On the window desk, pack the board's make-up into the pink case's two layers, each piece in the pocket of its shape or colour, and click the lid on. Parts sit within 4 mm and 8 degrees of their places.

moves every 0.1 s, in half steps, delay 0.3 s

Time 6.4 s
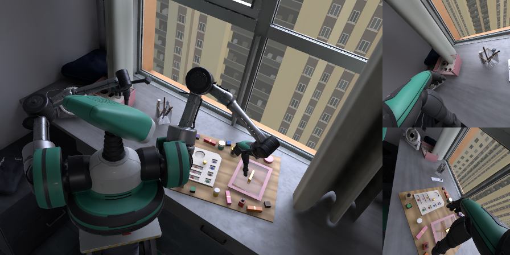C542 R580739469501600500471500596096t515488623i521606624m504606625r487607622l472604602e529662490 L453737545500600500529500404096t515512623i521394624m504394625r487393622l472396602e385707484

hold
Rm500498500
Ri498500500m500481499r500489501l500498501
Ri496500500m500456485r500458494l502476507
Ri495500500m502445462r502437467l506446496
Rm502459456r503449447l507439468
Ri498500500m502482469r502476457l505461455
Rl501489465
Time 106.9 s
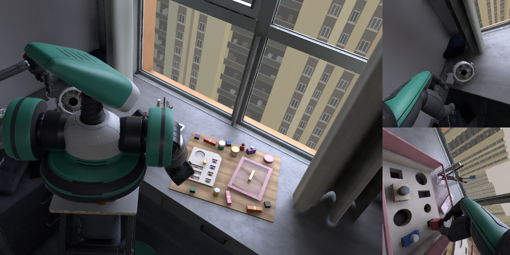C542 R492790547537592488533499595002t515534624i516558626m506545564r490542557l478541552e520752463 L372726544500600500521500402023t515479624i515427626m507456574r490460566l478461560e322690455

R502508502
R500512500502502500500
R500512500
R500512498
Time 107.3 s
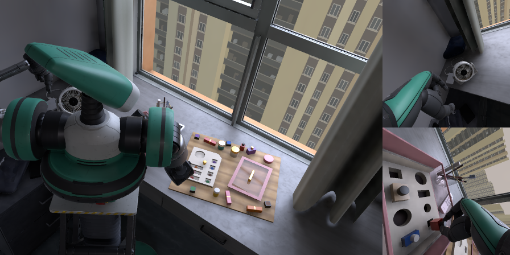C542 R492791547537592489533498594002t515534624i516558626m506545564r490542557l478541552e520752462 L372726544500600500521500402023t515479624i515427626m507456574r490460566l478461560e322690455

R500512500
Rt502508498
Rt502506499i501494499m500499501r500500501l501500501
Rm500499502r500499502l501500502
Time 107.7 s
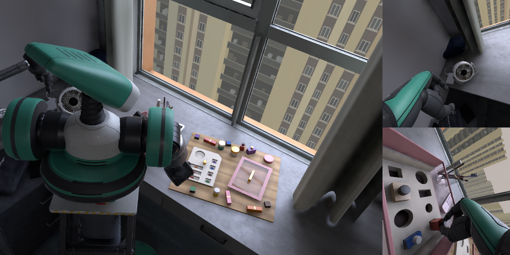C542 R492793547537592489534498594002t515534624i516558626m506545564r490542557l478541552e520753462 L372726544500600500521500402023t515479624i515427626m507456574r490460566l478461560e322690455

Rm500499503
Ri501494498r500499502
R500504500
R498512498500500502500
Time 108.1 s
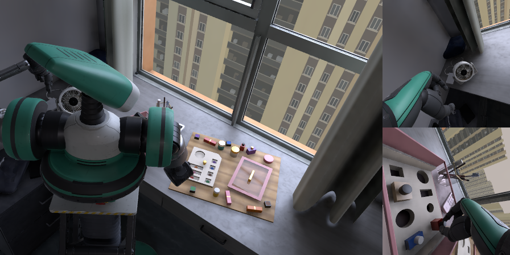C542 R492794547537592489534498594002t515534625i516558627m507544566r490542559l479541553e520753462 L372726544500600500521500402023t515479624i515427626m507456574r490460566l478461560e322690455

R498516498
R500514500
R500510500e504498504
hold
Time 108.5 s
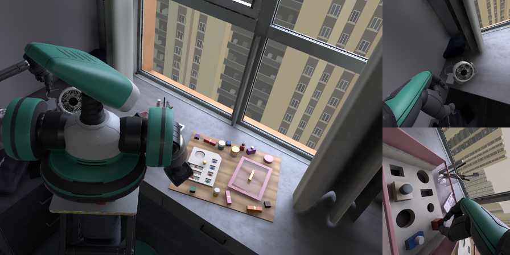C542 R492796547536593489534498594002t516534625i516558626m507544568r490541560l479541554e519753461 L372726544500600500521500402023t515479624i515427626m507456574r490460566l478461560e322690455

hold
Rt500505499i500496499l500500501
Rt500502500i500499500l500500501
Rt500499500i500501500l500500499
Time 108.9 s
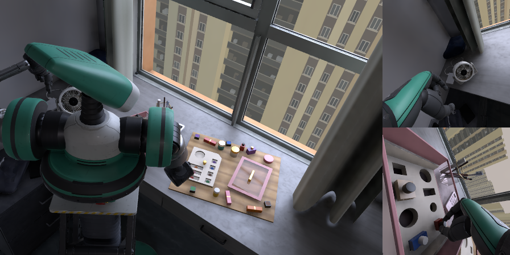C542 R492797547536593489534498594002t515534625i516558626m507544568r490541560l479541554e520753462 L372726544500600500521500402023t515479624i515427626m507456574r490460566l478461560e322690455

Rt500498500i500501500l500500499
Rt501498500i500502500
Rt501497500i500502500
Rt500495499i499507499m500500501r500500501l500500501
Rt499494499i499507499m500499503r500500502l501499503
Rt499497500m500499504r500498503l501498503
Rt500499500i500502500r500498503l500499504
Rm500500502r500499503l500499502
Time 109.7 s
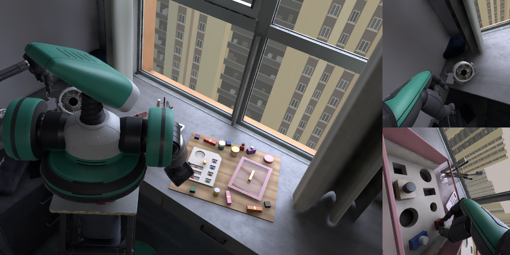C542 R492797547536593489534498594010t515529624i516564626m507544568r490541561l478541554e520753462 L372726544500600500521500402023t515479624i515427626m507456574r490460566l478461560e322690455

Rm500500502l500500502
hold
Rm500501502r500501501l500500501
R500496500
R500480500
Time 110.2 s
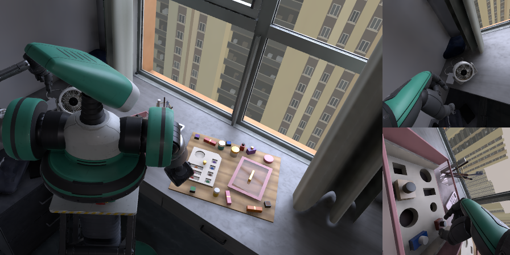C542 R492797547536593489534498594013t515527624i515567626m507543573r490540565l479539559e520753462 L372726544500600500521500402023t515479624i515427626m507456574r490460566l478461560e322690455

R500460500
R500442500
R502434500
R514442501500502500500
R532456500
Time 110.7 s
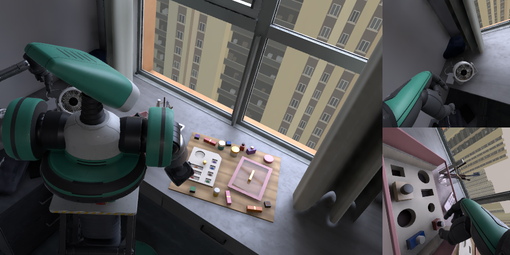C542 R492792547536593489534498594013t515527624i515567626m507544574r490540566l478539559e520752462 L372726544500600500521500402023t515479624i515427626m507456574r490460566l478461560e322690455

R560470503
R584476503
R602482502
R610486503500502500500e566478477
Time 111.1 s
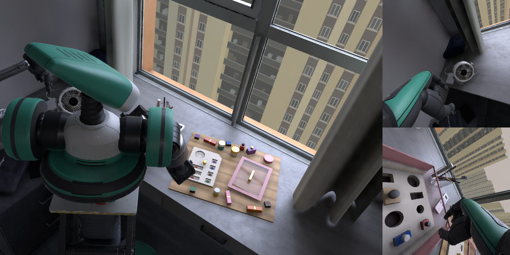C542 R496782547536593489535498594013t515527624i515567626m507544574r490540566l478539559e524751463 L372726544500600500521500402023t515479624i515427626m507456574r490460566l478461560e322690455

R612490503e566474477
R612492505500502500500
R612496503
R614496505500502500500
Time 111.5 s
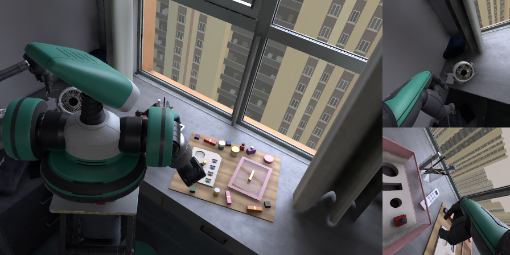C542 R516779548535593488535498593013t515527624i515567626m507544574r490540566l478539559e537747458 L372726544500600500521500402023t515479624i515427626m507456574r490460566l478461560e322690455

R614498505
R614500503500502500500
R612502503
R612502503500502500500
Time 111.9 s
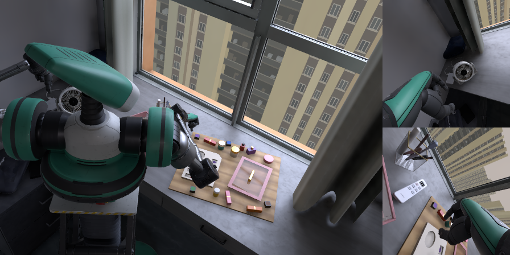C542 R539778549535593488536499593013t515527624i515567626m507544574r490540566l478539559e547742453 L372726544500600500521500402023t515479624i515427626m507456574r490460566l478461560e322690455

R612504505
R612506505500502498500e531470492
R612508503
R614510503500502500500
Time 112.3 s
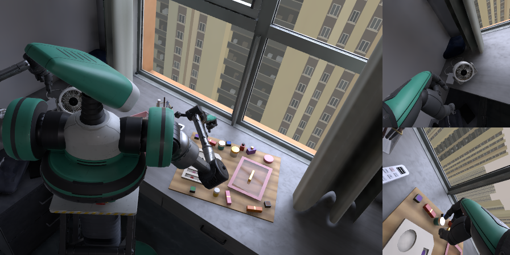C542 R562779549535593487538499593013t515527624i515567626m507544574r490540566l478539559e554736449 L372726544500600500521500402023t515479624i515427626m507456574r490460566l478461560e322690455

R614512503
R612512505500502500500
R610518503
R608522502502502498500
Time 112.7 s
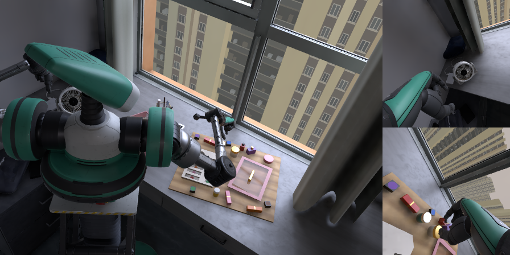C542 R585781550534593486539500592013t515527624i515567626m507544574r490540566l478539559e558731450 L372726544500600500521500402023t515479624i515427626m507456574r490460566l478461560e322690455

R602528502502502498500
R588532503
R560534503500500500500
R534532501
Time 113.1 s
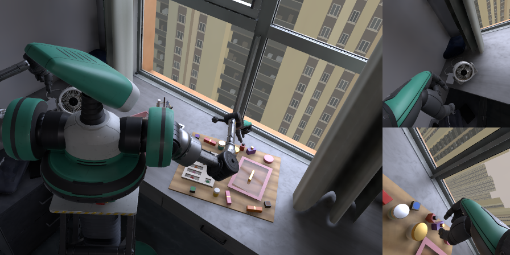C542 R607785551534593485540500592013t515527624i515567626m507544574r490540566l478539559e560728455 L372726544500600500521500402023t515479624i515427626m507456574r490460566l478461560e322690455

R514522501
hold
hold
hold
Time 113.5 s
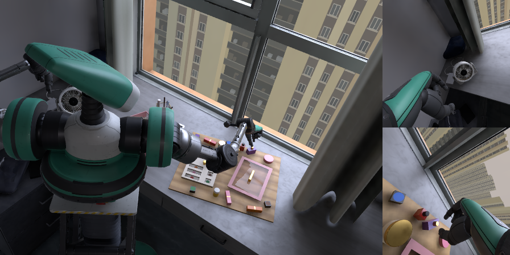C542 R618791551534593485540500592013t515527624i515567626m507544574r490540566l478539559e558728461 L372726544500600500521500402023t515479624i515427626m507456574r490460566l478461560e322690455

hold
hold
hold
hold
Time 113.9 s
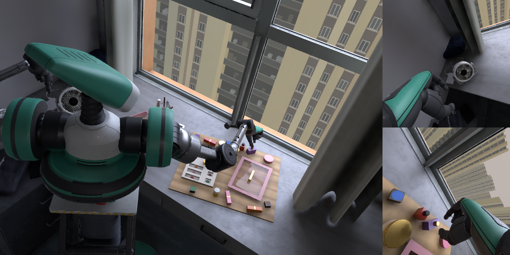C542 R618792551534593485540500592013t515527624i515567626m507544574r490540566l478539559e558728462 L372726544500600500521500402023t515479624i515427626m507456574r490460566l478461560e322690455

R498512502
R498526502
R498534500
R500530500
R500520500
hold
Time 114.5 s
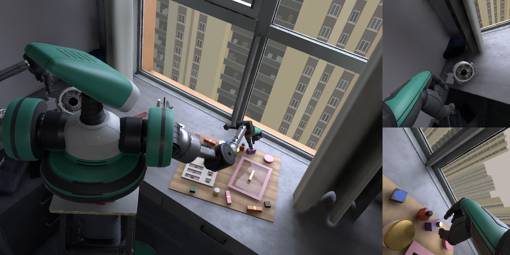C542 R618796552534593485540500592013t515527624i515567626m507544574r490540566l478539559e556729463 L372726544500600500521500402023t515479624i515427626m507456574r490460566l478461560e322690455

hold
hold
hold
hold
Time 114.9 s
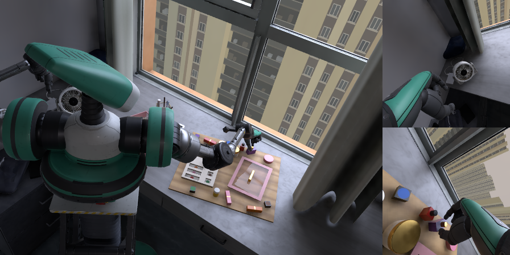C542 R618799552534593485540500592013t515527624i515567626m507544574r490540566l478539559e555729464 L372726544500600500521500402023t515479624i515427626m507456574r490460566l478461560e322690455

R502498498
hold
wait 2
Rt500504500i500494500
R500502500
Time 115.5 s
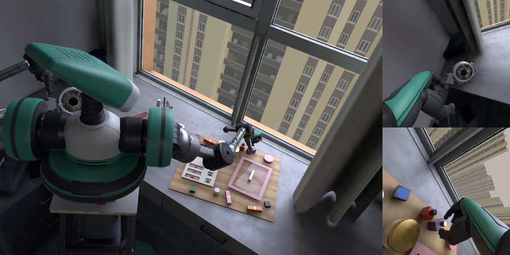C542 R618799552534593485540500592013t515527624i515567626m507544574r490540566l478539559e556729464 L372726544500600500521500402023t515479624i515427626m507456574r490460566l478461560e322690455

Rt500504500i500493499
Rt500504500i501493499
Rt500504500i501494500
Rt500504500
Rt500502499i500498499
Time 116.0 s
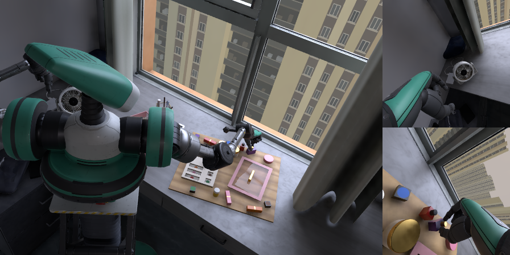C542 R618799552534593485540500592005t515531624i516560625m507544574r490540566l478539559e555729464 L372726544500600500521500402023t515479624i515427626m507456574r490460566l478461560e322690455

Rt501506498i501494497m500500498r500500498l501501498
Rt501507498m500500497r500500497
Rt501508498i501493498m500500497l501500497
Rm500500497r500500497l500500498
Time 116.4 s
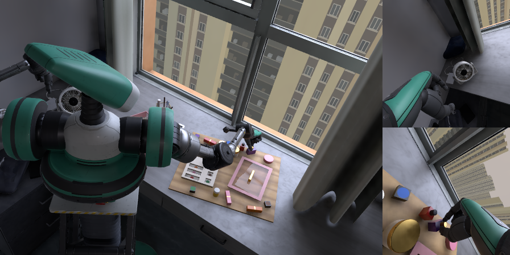C542 R618799552534593485540500592003t515532624i516558625m507544574r490540565l479539559e555729464 L372726544500600500521500402023t515479624i515427626m507456574r490460566l478461560e322690455

Rm500500497r500500497l500500498
Rm500500497l500500498
Rm500500497r500500497l500501498
hold
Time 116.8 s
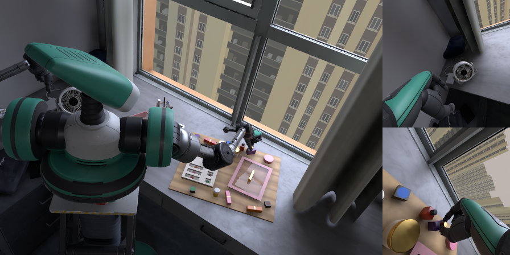C542 R618799552534593485540500592003t515533624i516557625m507544569r490540561l479540556e555729464 L372726544500600500521500402023t515479624i515427626m507456574r490460566l478461560e322690455

Rm500500497r499501498l500501498
R500490500
R500474500
R496454500t500507498m500500499r500501499
R490440501t500505499i501496499
R468436504500498500500t500504499m500500501r500501501l500500501
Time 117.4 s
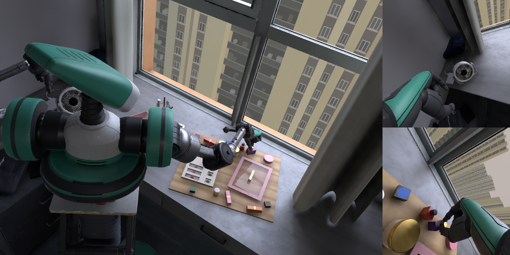C542 R618798552534593485540500592003t516533624i516557625m507544566r490541558l478541553e556729463 L372726544500600500521500402023t515479624i515427626m507456574r490460566l478461560e322690455

R439440507500496500500t500505499
R411450509498496500500i501494498
R395460512498496500500t500507499i501493498
R387468513500494502500t500507498i501492497m500500499r500500499l501500499
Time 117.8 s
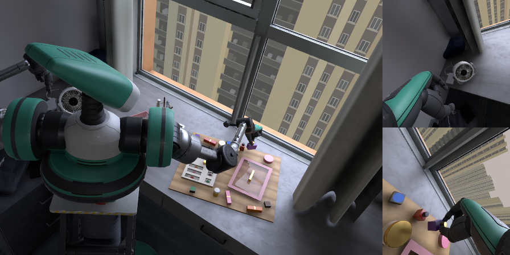C542 R614787552535593486539499592003t516533624i516558626m507544566r490542558l478541553e560728457 L372726544500600500521500402023t515479624i515427626m507456574r490460566l478461560e322690455

R383474513500494502500t500508498e493512491
R383478513498494502500e490512501
R382480515498494500500i501493498
R380484515500494500500
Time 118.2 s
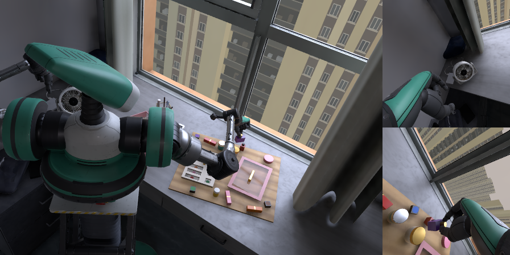C542 R593779554535593487536499593002t515533625i516557625m507544566r490542559l478541553e559730453 L372726544500600500521500402023t515479624i515427626m507456574r490460566l478461560e322690455

R381486513500494502500
R383488513500494502500
R383488513500494500500
R381490513498494500500
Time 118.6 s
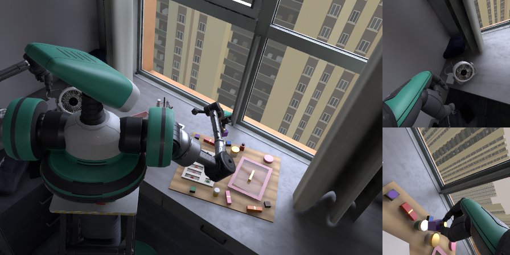C542 R570775557536593488532499595002t515533625i516557626m507544565r490542558l479541553e555734455 L372726544500600500521500402023t515479624i515427626m507456574r490460566l478461560e322690455

R383490513498494500500
R383492513500494502500
R383494513500494502500t501506498i501494498
R383496513500494500500t501505498
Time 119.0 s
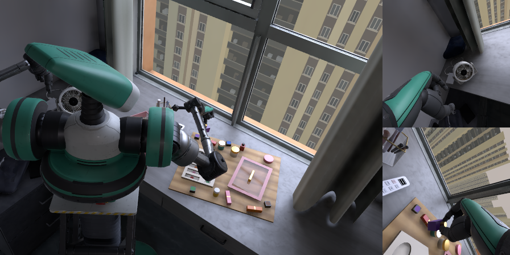C542 R546772559536593490528500596002t515533625i516557626m507544565r490542558l479541553e547739461 L372726544500600500521500402023t515479624i515427626m507456574r490460566l478461560e322690455

R383498513500494500500t501506498
R383500513500494502500m500500501e443512542
R383500513500494502500t500505499i500495499r500500501l500500501e440508544
R383502513498494500500i500496499m499500502
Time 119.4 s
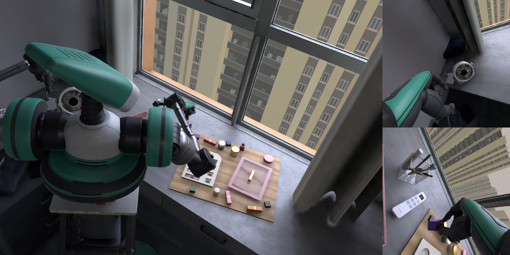C542 R522771562537593491524500597003t516533624i516557625m507544565r490542558l479541553e536743469 L372726544500600500521500402023t515479624i515427626m507456574r490460566l478461560e322690455

R383506513500494500500r500500502
R387510513500494500500l500499501
R395514510500494500500
R415520507
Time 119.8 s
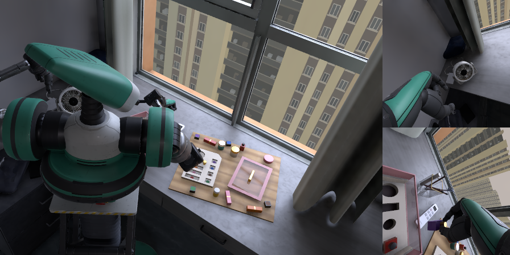C542 R499771564537593492520500598003t516533624i516558626m506544567r490542559l478541554e523744477 L372726544500600500521500402023t515479624i515427626m507456574r490460566l478461560e322690455

R443530506
R470546504500498502500
R490562501
R498568498
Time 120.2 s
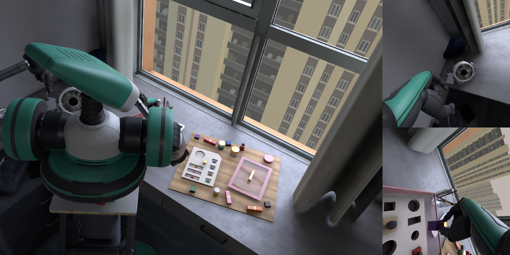C542 R479775566538592493517500599003t516533624i516558626m506544567r490542560l478540554e511745481 L372726544500600500521500402023t515479624i515427626m507456574r490460566l478461560e322690455

R500562498
R500540500i501494498
R500518500t500506499i501493498l501501500
Rt499507498m500500499r500500499l501501499
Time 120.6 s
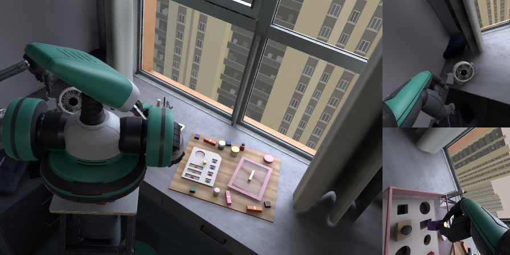C542 R477787566537593493516501599003t516533624i516558626m506544567r490542560l478540554e509746479 L372726544500600500521500402023t515479624i515427626m507456574r490460566l478461560e322690455

Rt500505499i501495499
Rm501500500
R502500500502498498500m500500501r500500501l500500501
R502500500504486494500
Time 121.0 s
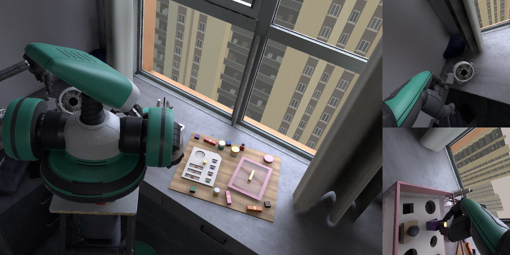C542 R476791567537593494516500599002t515533625i516557626m506544567r490542560l479541554e509747479 L372726544500600500521500402023t515479624i515427626m507456574r490460566l478461560e322690455

R500502500505476490500
R500504500503480492500
R500504500e512496501
R500506500
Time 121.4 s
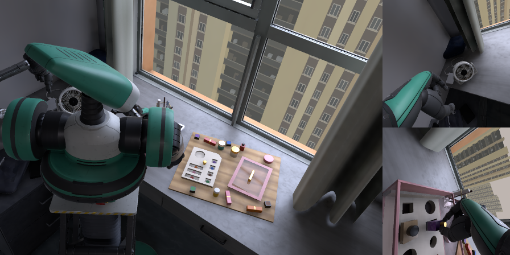C542 R477791567539592498510498599003t515533625i516557626m506544567r490542560l479541554e512747478 L372726544500600500521500402023t515479624i515427626m507456574r490460566l478461560e322690455

R500510500
R502514500
R500512500
R500508500
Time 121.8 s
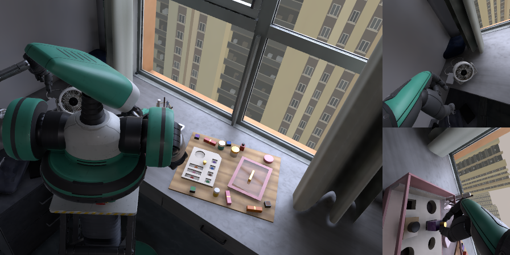C542 R477792567542591501504497600003t515533625i516557626m506544567r490542560l478541555e513747478 L372726544500600500521500402023t515479624i515427626m507456574r490460566l478461560e322690455

hold
hold
hold
R498504500
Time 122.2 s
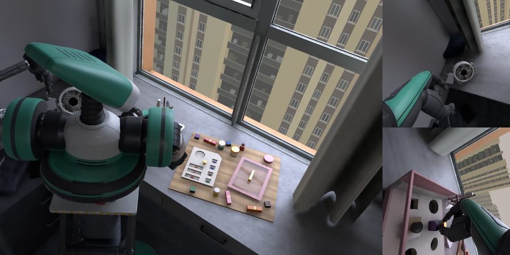C542 R477794567542591501504497600003t515533625i516557626m506544567r490542560l478541555e513747477 L372726544500600500521500402023t515479624i515427626m507456574r490460566l478461560e322690455

R498512500
R498514500
R500512500
R500506500
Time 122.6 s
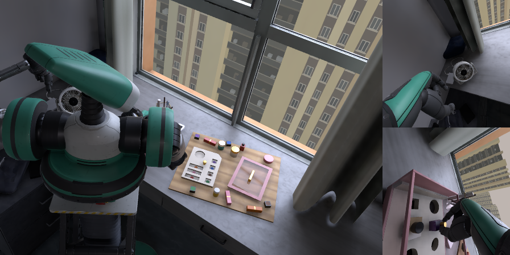C542 R477795567542591501504497600003t515533625i516557626m506544567r490542560l478541555e512747477 L372726544500600500521500402023t515479624i515427626m507456574r490460566l478461560e322690455

hold
hold
Rt500504499i500496498
Rt500501500i500499500
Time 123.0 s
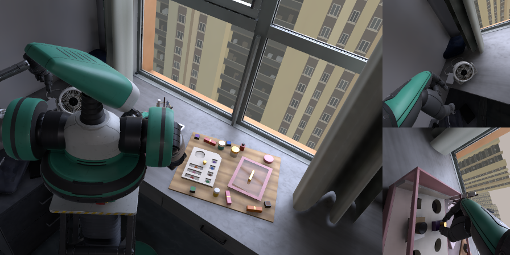C542 R477797567542591501504497600003t515533625i516557626m506544567r490542560l478541555e512747477 L372726544500600500521500402023t515479624i515427626m507456574r490460566l478461560e322690455

Rt500499500i500501500
Rt500499500i500501500
Rt500498500i500502500
Rt500497500i500503500
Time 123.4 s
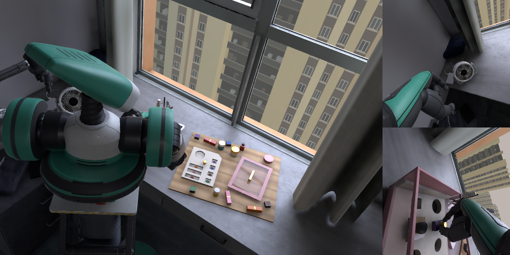C542 R477797567542591501504497600004t515532625i516558626m506544568r490542560l478541555e512747477 L372726544500600500521500402023t515479624i515427626m507456574r490460566l478461560e322690455

Rt500495500i499507500m500500501r500500501l500500501
Rt500490500i499511500m500500502r500500502l500500502
Rt500490499i499512499m500500502
Rt500494499m500500502r500500502l500500502
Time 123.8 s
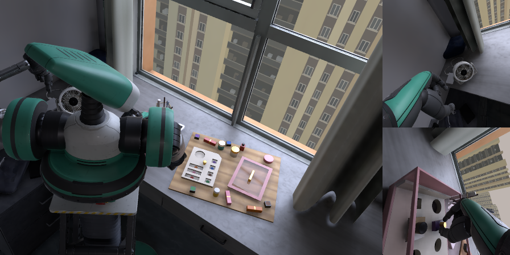C542 R477797567542591501504497600009t515529625i516561626m506544568r490542561l478541555e512747477 L372726544500600500521500402023t515479624i515427626m507456574r490460566l478461560e322690455

Rm500500502r500500502
Rm500500502
Rm500500502r500500502l500500501
Rm500500502r500499501
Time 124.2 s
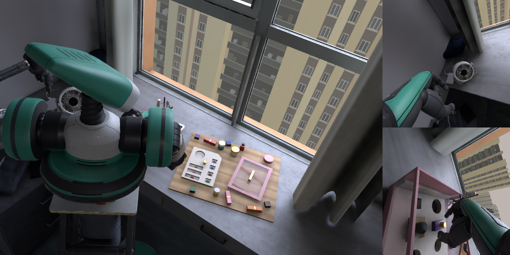C542 R477797567542591501504497600023t515520624i515573625m506544571r490542564l478541557e512747477 L372726544500600500521500402023t515479624i515427626m507456574r490460566l478461560e322690455

Rm500500502r500499501
Rr500499501l501499501
R500496500m500500502
R500482500
R500462500m500500501l500499501
R500446500
R502440496
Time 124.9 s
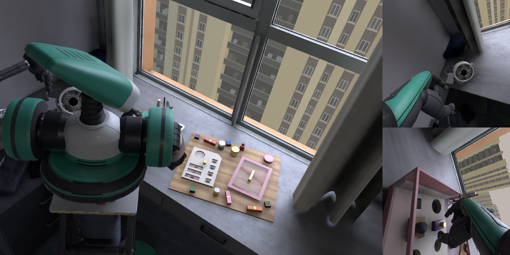C542 R477796567542591501504497600023t515520624i515574625m506544574r490541566l479540559e512747477 L372726544500600500521500402023t515479624i515427626m507456574r490460566l478461560e322690455

R515450485500504500500
R530462470500508500500
R550474452500516500500
R565480439500520500500
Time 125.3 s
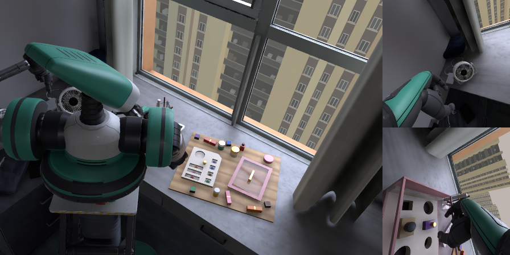C542 R477785566541591501505497600023t515520624i515574625m506544574r490541566l478539560e514746477 L372726544500600500521500402023t515479624i515427626m507456574r490460566l478461560e322690455

R574486427498524500500e556508452
R578488424498524498500
R580492424498524498500
R580496424498526500500
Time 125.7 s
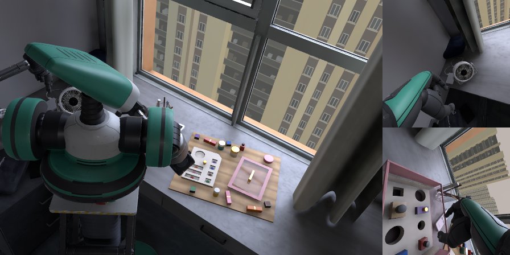C542 R489781555541591496517497598023t515520624i515574625m506544574r490541566l478539560e523748469 L372726544500600500521500402023t515479624i515427626m507456574r490460566l478461560e322690455

R580498422498526500500
R580500422498526500500
R580500422498526498500
R580502424498526498500
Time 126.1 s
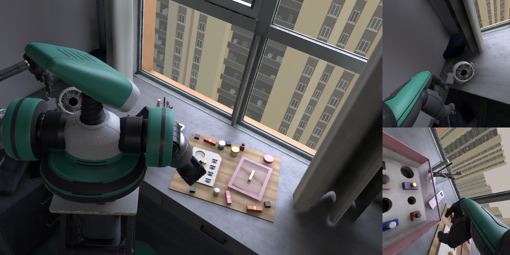C542 R505780539539591489534497594023t515520624i515574625m506544574r490541566l478539560e534749457 L372726544500600500521500402023t515479624i515427626m507456574r490460566l478461560e322690455

R580504424498524498500
R582506422498524500500e549468432
R582506422498526500500e548462429
R580506424498526500500
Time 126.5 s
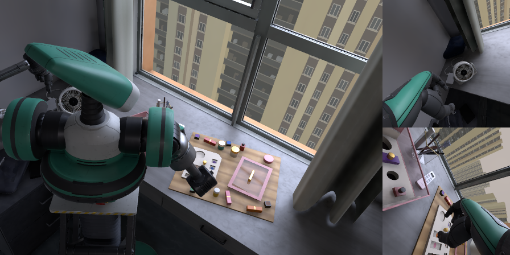C542 R521780523537591482549498587023t515520624i515574625m506544574r490541566l478539560e544745443 L372726544500600500521500402023t515479624i515427626m507456574r490460566l478461560e322690455

R580508424498526500500
R580512424498524498500
R580514424498524498500
R580516424498524500500
